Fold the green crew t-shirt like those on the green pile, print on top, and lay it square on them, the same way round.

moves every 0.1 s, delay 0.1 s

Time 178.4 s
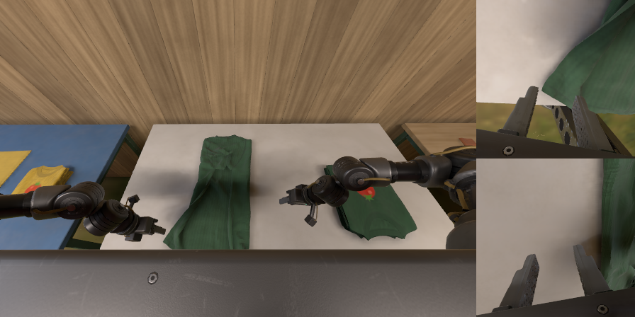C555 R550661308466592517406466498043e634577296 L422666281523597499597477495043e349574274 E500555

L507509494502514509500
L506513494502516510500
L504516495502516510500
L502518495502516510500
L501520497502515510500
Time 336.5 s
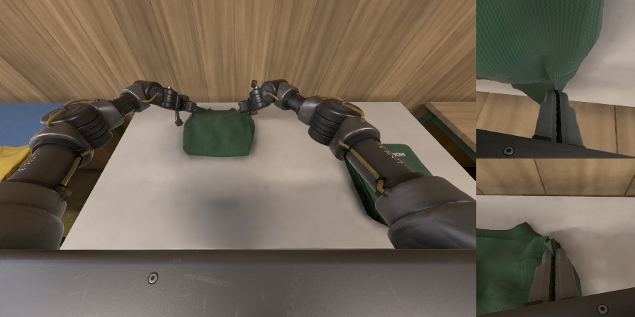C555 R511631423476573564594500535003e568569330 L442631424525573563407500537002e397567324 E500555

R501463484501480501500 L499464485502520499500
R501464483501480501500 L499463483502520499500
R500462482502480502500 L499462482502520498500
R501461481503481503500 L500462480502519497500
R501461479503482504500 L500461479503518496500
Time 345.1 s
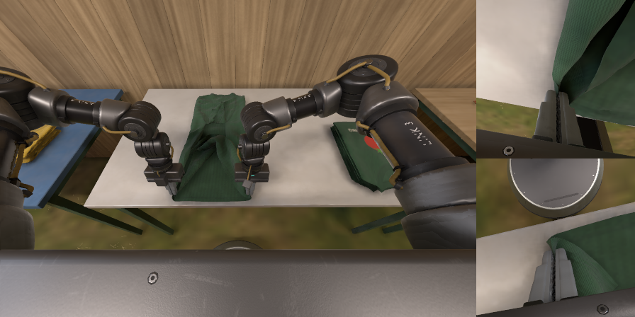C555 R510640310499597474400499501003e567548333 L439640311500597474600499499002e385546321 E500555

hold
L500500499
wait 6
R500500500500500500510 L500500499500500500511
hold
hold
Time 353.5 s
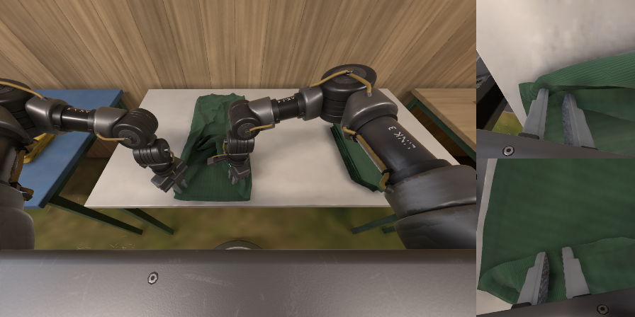C555 R495643325488599493451500587018e560552333 L446643316512599493551501586018e382551319 E500555

R500500500500500500492 L500500499500500500491
hold
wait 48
R500500499500500500495 L500500500500500500495
R500500499500500500495
R500500500500500500495
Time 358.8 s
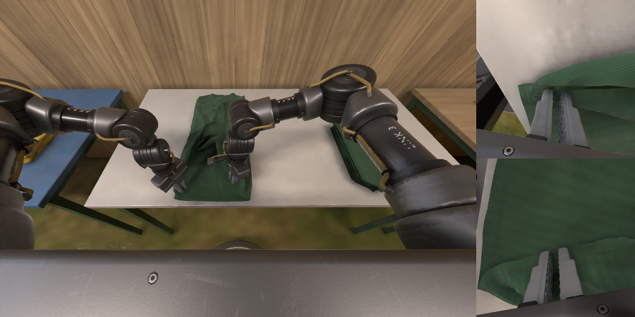C555 R495643325488599493451501587000e560552333 L446643316512599493551500586000e382551319 E500555

hold
hold
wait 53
R502496499 L499497500500500499500
R503492498500500501500 L499493499
R505486496 L498489498500500499500
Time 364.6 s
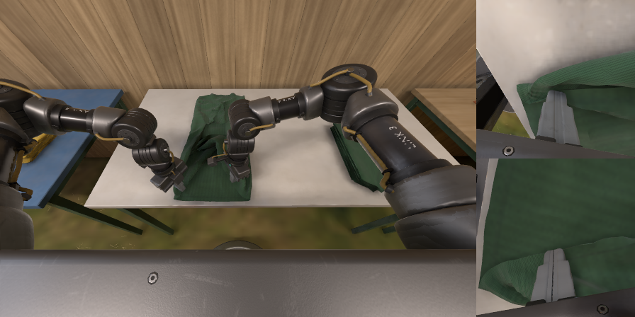C555 R495641325488599493451500587000e561552333 L446641316512599493551500586000e381550318 E500555

R506483495500500502500 L497486497500500499500
R507482495 L496484498500500498500
R507483496500500502500 L496484497500500498500
R505485497 L497486498
R504489497 L498490498500500499500
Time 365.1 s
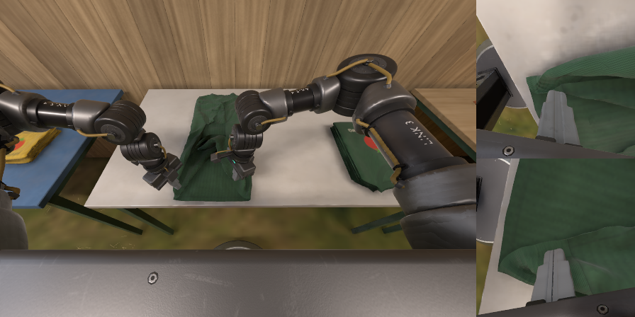C555 R498633323484599493451498587000e567547333 L444634315515599493551499586000e377545315 E500555

R502495498
hold
hold
hold
hold
R500499500500509499507 L501500501499491501506e502495502
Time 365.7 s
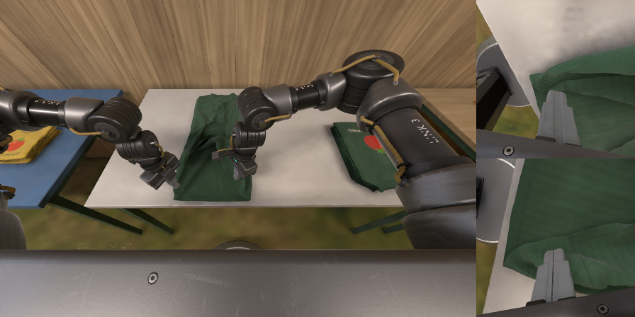C555 R499632322485599493451499587000e567546333 L444633314515599493551498586000e376544314 E500555

R499500501499519498512 L501500501499481502510
R497500503498531497500 L501500502499469504500
R497501503498539496509 L502501501498461505506
R497500504498544495500 L503500502498456505500
R497501503498545494508e481482499 L502501502498455505506
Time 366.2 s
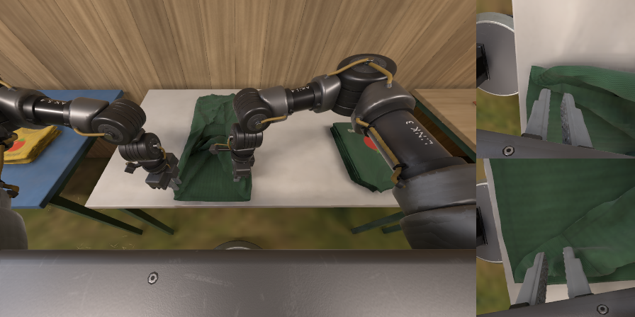C555 R498632324488599498502503600021e564548333 L444634315512599497500503600015e380544317 E500555

R497500503498545494500 L502501502498455505500e517494510
R497500503499545494508e480482498 L501501501498455505506
R497500502498545495500e483491498 L501499501499455505500
R498501503498544495504e482486497 L502500501498456506503
R498500502499537496500 L502500501498463505500
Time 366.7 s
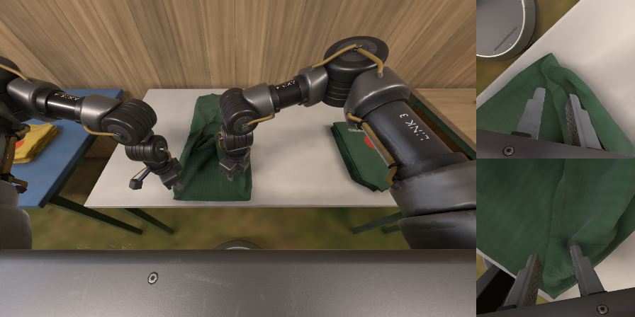C555 R496632325497600500572502569041e554539332 L445633316503600501430502571030e388540322 E500555

R499500501499527497500 L501501501499473503500
R499500500499515498500 L500500500500485501500
hold
R500500500
L500500500
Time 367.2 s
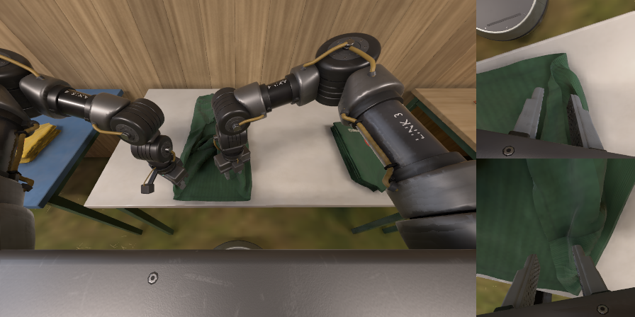C555 R496632325500600500587500549041e551539331 L445633316500600500414500551030e391540323 E500555

hold
R500502500 L500502500
R500505500 L500505500
R499510501 L501509500
R499514501 L502512500
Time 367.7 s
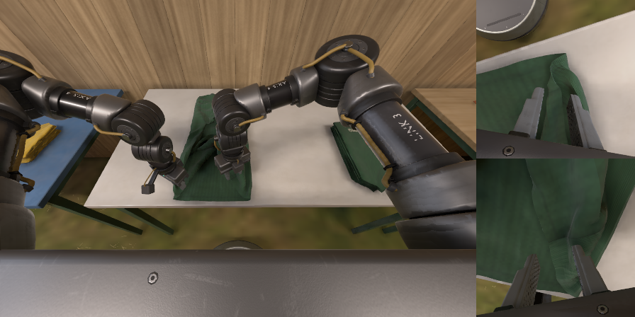C555 R496634326500600500587500549041e551541332 L445635316500600500414500551030e391541323 E500555

R499517502 L502515500
R499519502 L501516500
R499516501 L501514499
R499512501 L501510499
R500508501 L501506500
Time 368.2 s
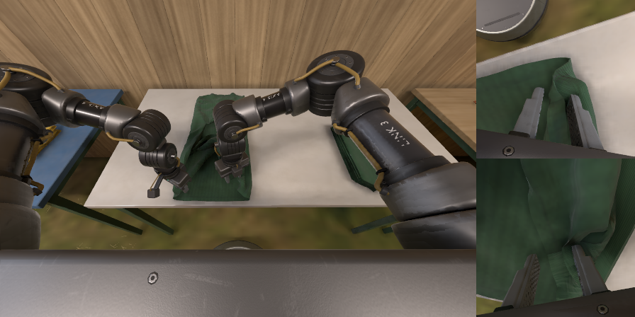C555 R495642326500600500587500549041e549547331 L446642316500600500414500551030e392548324 E500555

R500504500
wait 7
L500501500
R500500500500500500490 L500501500500500500493
hold
hold
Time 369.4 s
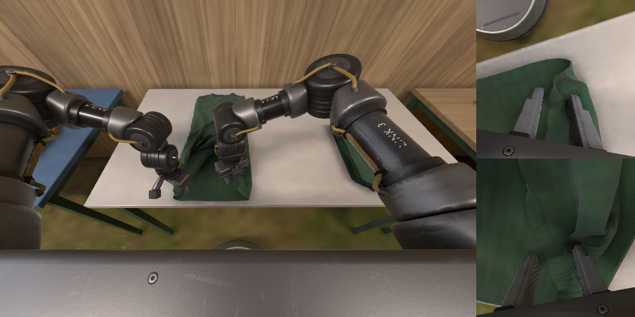C555 R495643327500600500587500549041e549547332 L446643316500600500414500551030e392548324 E500555

hold
hold
hold
hold
hold
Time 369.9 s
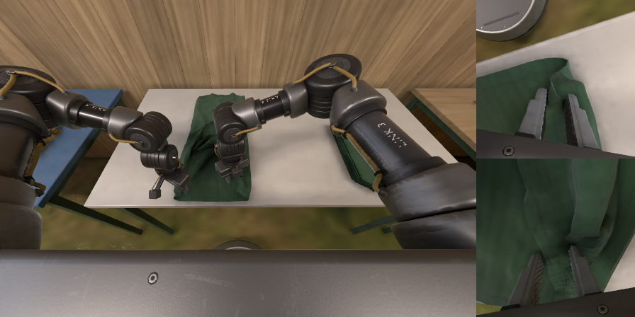C555 R495643327500600500587500549031e549547332 L446643316500600500414500551023e392548324 E500555

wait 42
R500501500500500500490 L500500500500500500492
hold
hold
hold
R500500500500500501497
hold
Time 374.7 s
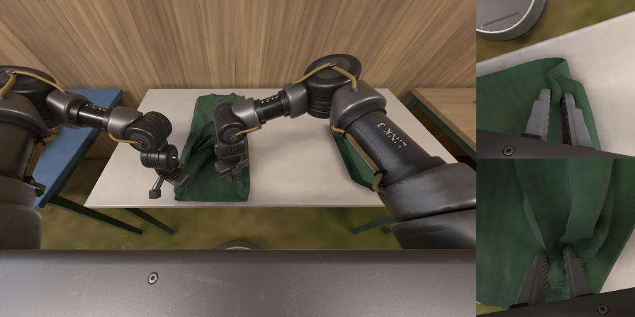C555 R495643327501600500587500549018e549547332 L446643316500600500414500551015e392548324 E500555

hold
hold
R500501499500500500492 L500500500500500500494
hold
L500500500500500500494
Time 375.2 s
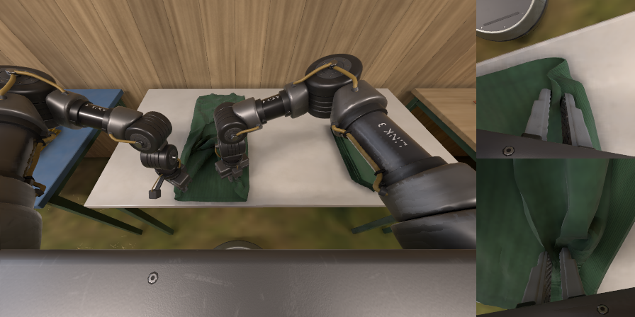C555 R495643326500600500587500549011e549548332 L446643316500600500414500551008e392548324 E500555

R500500500
hold
hold
R500501500500500500495 L500500500500500500495
R500501500500500500495e499498500
R500501500500500500495e499498500
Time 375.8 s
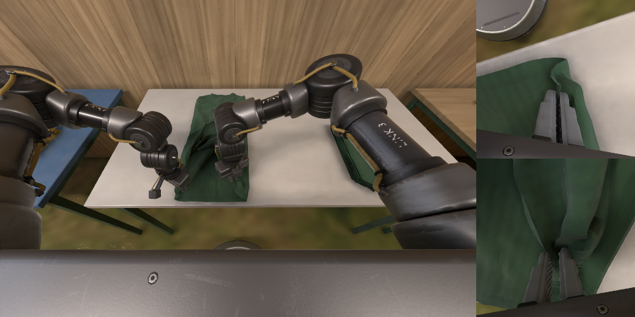C555 R495643327500600500587500549004e549547332 L446643316500600500414500551003e392548324 E500555

Re499497500
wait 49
R500500500
hold
hold
hold
hold
R501497498500498500500 L499497499500502500500
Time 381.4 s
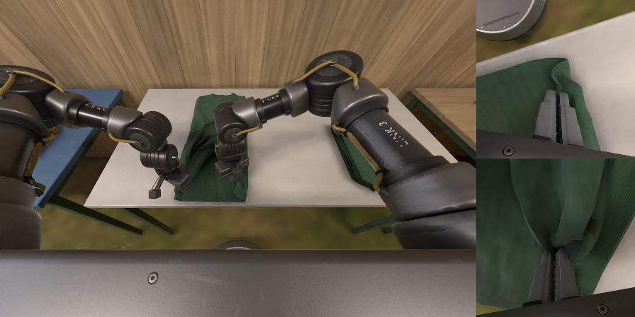C555 R495642327500600500587500549004e549546332 L446642316500600500414500551003e392548324 E500555

R503493497501495501500 L498494498501505499500
R506488496502491502500 L497490497502508498500
R508485495503489503500 L496487496503511498500
R509483494504488503500 L495485496503512498500
R508483494503488502500 L495485496503512498500
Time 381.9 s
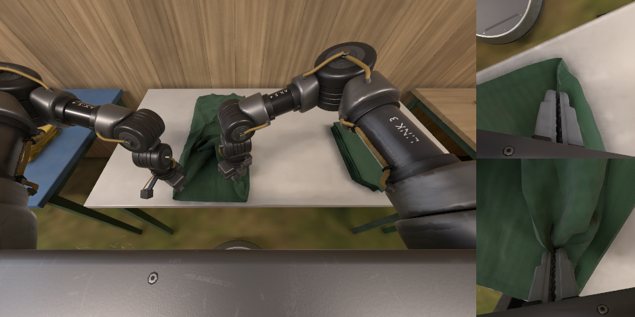C555 R498637324496600504579501561004e554541332 L444637315503600504422500563003e388545322 E500555

R507486495502490502500 L496488497503510498500
R504490497502493501500 L497492498502508498500
R503495498501496501500 L498496499
hold
hold
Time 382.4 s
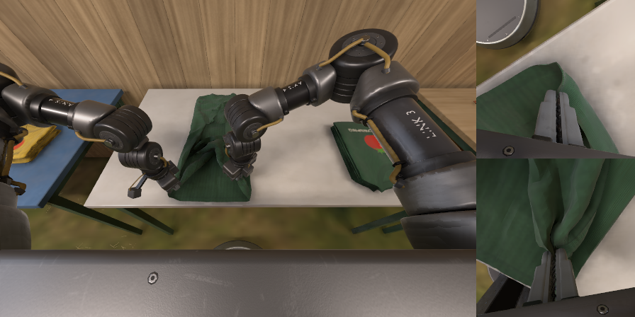C555 R500632323494600506571500570004e558538332 L443634314506600506430500571003e384542319 E500555

hold
hold
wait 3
R503497498501497500500 L498498499501503499500
R507494496501494501500 L496496497501506499500
R512490493502491503500 L493495496502510498500e486496490
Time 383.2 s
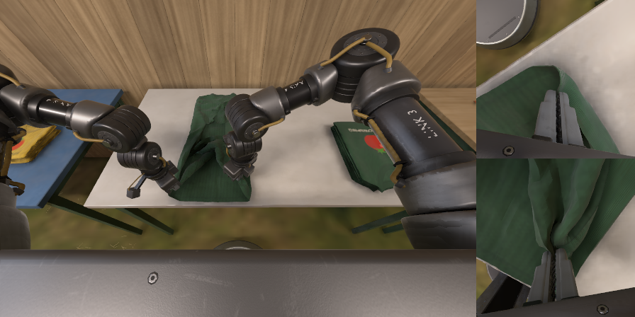C555 R501631322493600506569500573004e559537332 L442633314507600506433500574003e382542318 E500555

R516488491503489504500 L491495495503512497500
R519488489503487504500 L490495495503514496500
R520491489503485504500 L489496494503514495500
R521493490503485504500 L488497495503515495500
R522495491503485504500 L487498496503515495500
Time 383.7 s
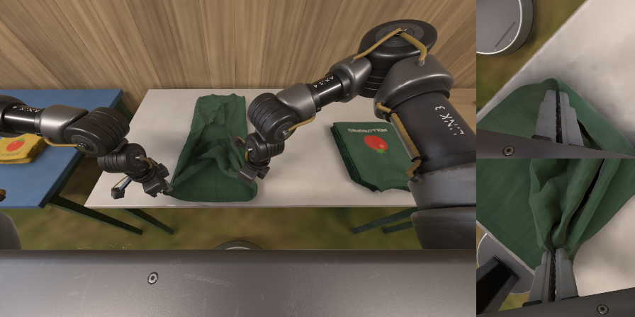C555 R510627317484598509551500586004e573534331 L437631311516598509451500587003e369544308 E500555

R522497491502486505500 L487499497502514495500
R523500491501488505500 L487500497502512495500
R523502492501489506500 L487501497502511495500
R523504493502489506500 L487502498502511495500
R522505494502489505500e542513488 L487504498502511494500
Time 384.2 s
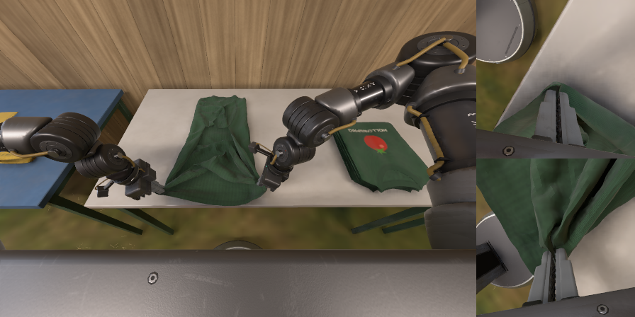C555 R521627313473596508531501595004e594539327 L430632310526596507471500596003e355547292 E500555

R522507495501490505500e541513485 L487505498502510495500
R518507495501492504500e535513486 L489504498501508496500
R514506497501494503500 L493503499501506497500
R507502499 L497501500
hold
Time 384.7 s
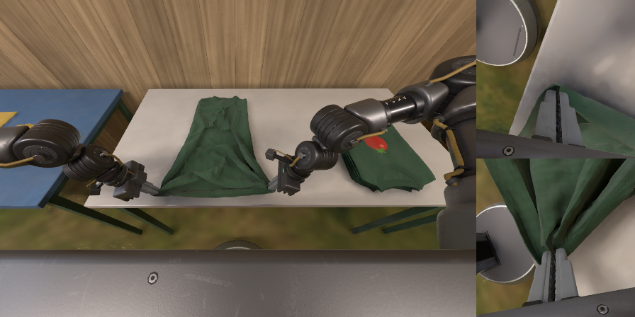C555 R529629311466594506518500598004e609544321 L426633310534594506483500599003e349550282 E500555

hold
hold
L500500500
hold
hold
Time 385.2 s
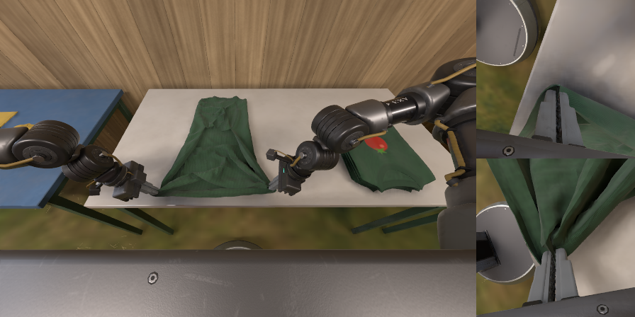C555 R529629311467594506519500598004e608544321 L426633310534594506483500599003e349550282 E500555

hold
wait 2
R502501499500499502500 L499500499500502498500
R503502498501498505500 L497500499500503495500
R505503497501496508500 L495501499501503492500
R506504496501495510500 L493501498501504490500
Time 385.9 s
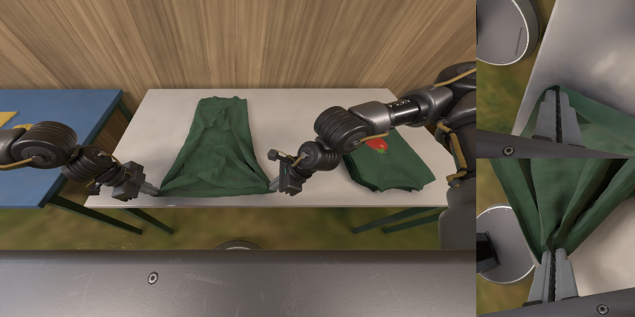C555 R530630311463593506517500599004e615548318 L425633309538592505486501599003e347551277 E500555

R507504497501495511500 L493501497501505489500
R507504497501495511500 L493501498502505489500
R507504497501495511500 L492501498502505489500
R507504497501495511500 L492501498501505489500
R506502497501496510500 L494500498501504491500
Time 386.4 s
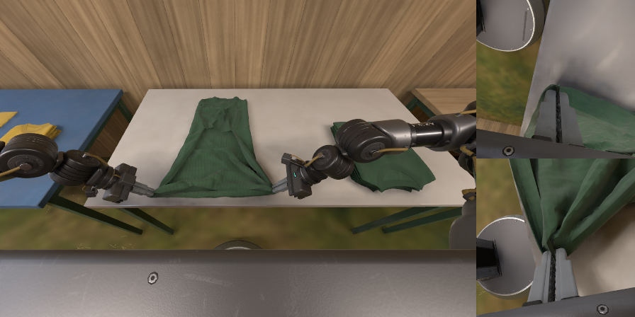C555 R533632309446584504508501600004e632559303 L421634308555584503494500600003e342553264 E500555

R505502498501497507500 L496500499501503494500
R503501499 L497500500500502497500
hold
R501500500500500500500 L499500500500500500500
R501500500
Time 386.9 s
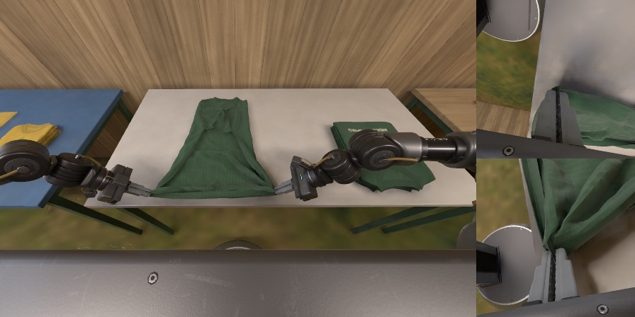C555 R534632309439579503504500600004e636561298 L420634308561579501498500600003e342553262 E500555

hold
hold
hold
hold
hold
hold
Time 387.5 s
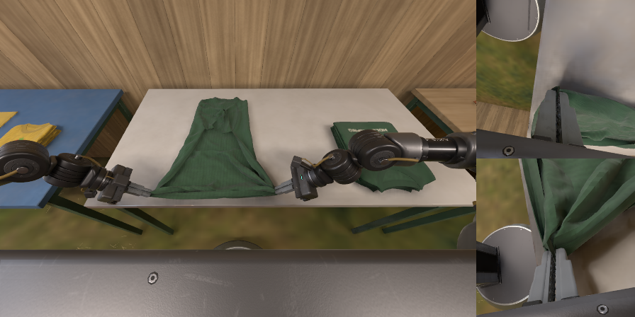C555 R534632309439579503504500600004e636561298 L420634308561579502498500600003e342553262 E500555

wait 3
R500500502 L500500502 B499500500
R500500505 L500500504 B496500500
R501499508 L499500507 B492500500
R501499509 L499500509 B490500500
R501499511 L500499511 B488500500
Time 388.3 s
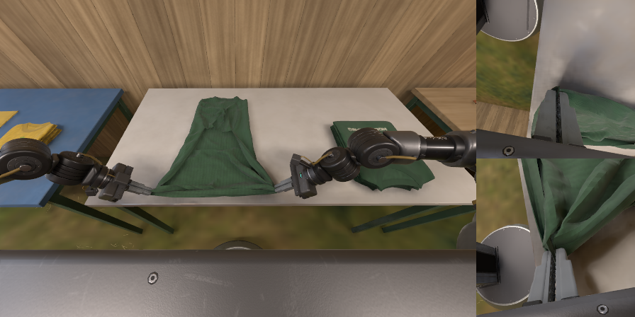C555 R534632311439579503504500600004e636561298 L420634311561579502498500600003e342553264 E500555

R501500514 L500500514 B486500500
R501500515 L499500516 B485500500
R500500515 L499500515 B485500500
R500499514 L500499514 B485500500
R501500514 L500499514e504496511 B486500500
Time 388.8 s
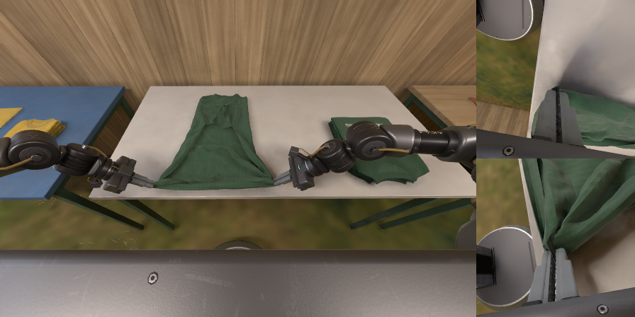C555 R534632319439579503504500600004e634560300 L420634318561579502498500600003e344554270 E500555

R501500512 L500499513 B487500500
R501500510 L499500511 B490500500
R501500508 L499501507 B492500500
R500500505 L499500504 B496500500
L500500502
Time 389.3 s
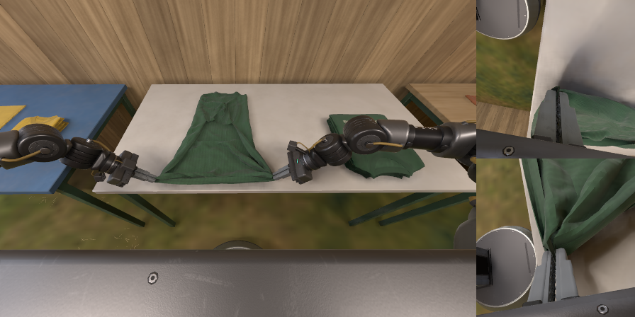C555 R534633324439579503504500600004e633560302 L420634323561579502498500600003e346553274 E500555

R501500501
hold
hold
hold
R500500500 L500500500
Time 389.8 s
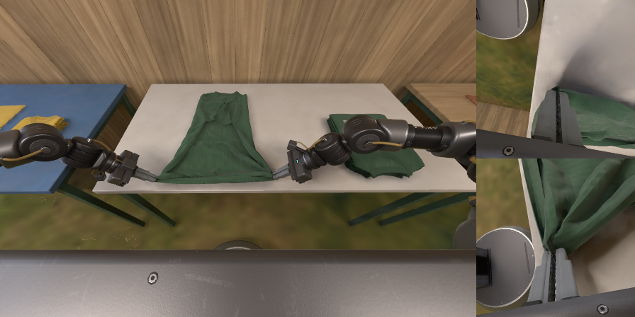C555 R534633324439579503504500600004e633560302 L420634323561579502498500600003e346553274 E500555

R499498500 L501498500
R498495499500500498500 L503494499500500502500
R495490498500500497500 L506489498500500503500
R491486497500500495500 L509485498500500505500
R488485496500500494500 L512483497500500506500
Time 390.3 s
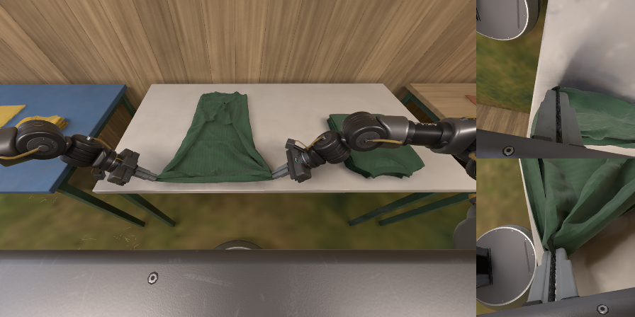C555 R532629323441581503505500600004e631557305 L423631322559581502497500600003e346552275 E500555

R486485497500500494500 L514484498500500506500
R485487496499500494500 L516485498499500506500
R483488496499500494500 L518487497499500506500
R481489497500501494500 L519489497499499506500
R480491497500501494500 L520491497500499506500
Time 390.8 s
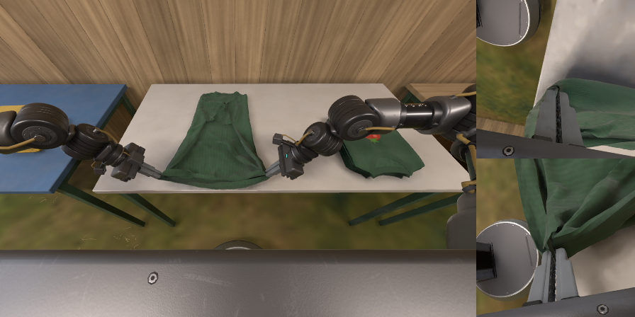C555 R524623321450587503505500600004e619549315 L431624321549587502496500600003e349548283 E500555

R479492497500501494500 L520492498500499505500
R478494498500501494500 L520494497500499505500
R478496498500502494500 L521495498499499506500
R478498498499502494500e460485517 L522498498499499506500e523489531
R479501498499502494500e459486514 L522501498499499506500
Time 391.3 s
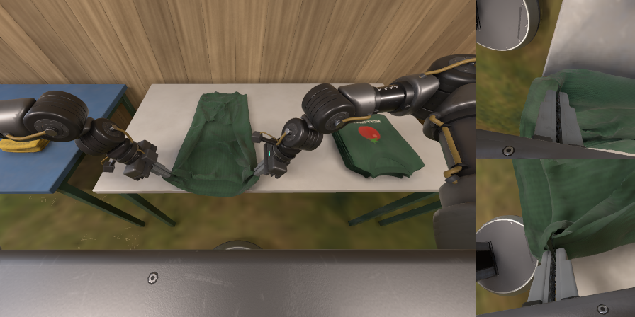C555 R514620320460592503508500600004e601542325 L441621320540591502494500600003e358544296 E500555

R479504499500502493500 L522504498500498507500
R479506498500501493500 L521506498500498507500
R480507499499501494500 L521507499500498506500
R483509499499501495500 L518509498499499505500
R487508499500501496500 L514508499499499504500
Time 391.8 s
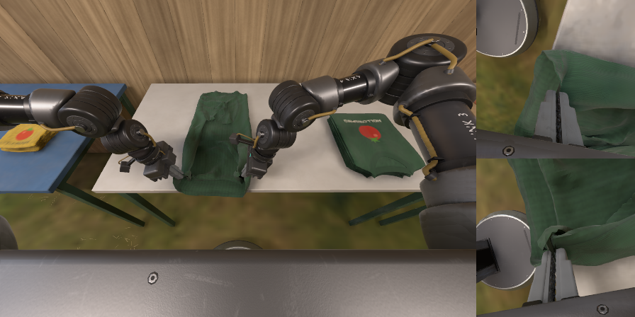C555 R504623320470595503511500599004e581539331 L451623319530595503491500600003e372541311 E500555

R492505499500501497500 L509505500500499503500
R496502499
L501500499
L500500499
hold
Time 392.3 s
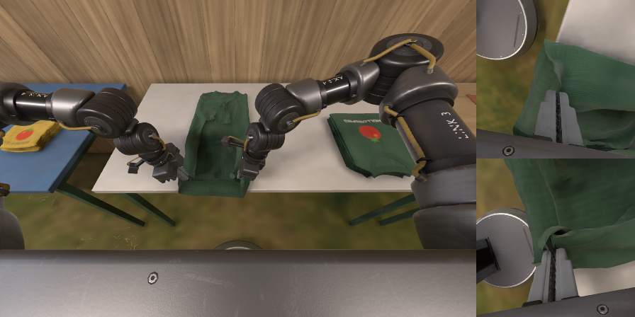C555 R501624320473596503511500599004e577539331 L454625319528596503490500600003e376541314 E500555

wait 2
R499503499 L502502499
R498506498500500499500 L505506499500500501500
R496511497500500498500 L508511499500500502500
R495514497500500498500 L509514498499500503500
R494516497500500498500 L509516497
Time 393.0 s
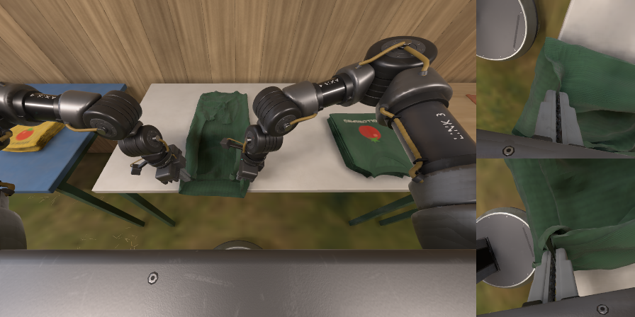C555 R500627319474597503511500599004e573541332 L456628319526597503490500600003e381544318 E500555

R494516497500500498500 L509516497500500502500
R494517497500500497500 L508516497500500502500
R495517497 L507516497500501503500
R496514497500500498500 L505514498
R497510499 L503510499500500502500e510504505
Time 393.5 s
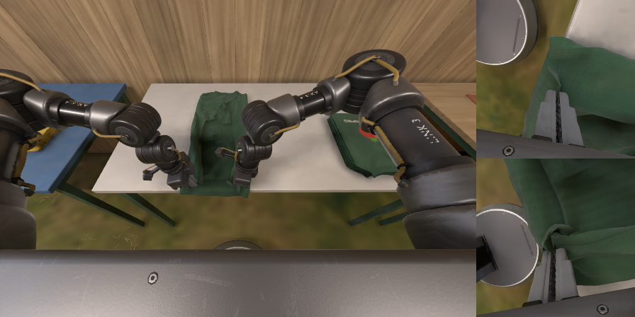C555 R497635318478598503511500599004e567547333 L460636317522598502491500600003e388549322 E500555

R499506499 L502505499e507501503
Le502499502
L500501499
R499498500500500500500
hold
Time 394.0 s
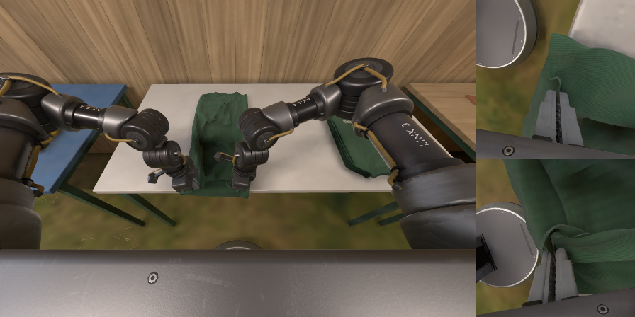C555 R497639318479598503511500599004e566550333 L460639317521598502491500600003e389551323 E500555

R500499500500500500510 L500500500500500500511
hold
hold
hold
hold
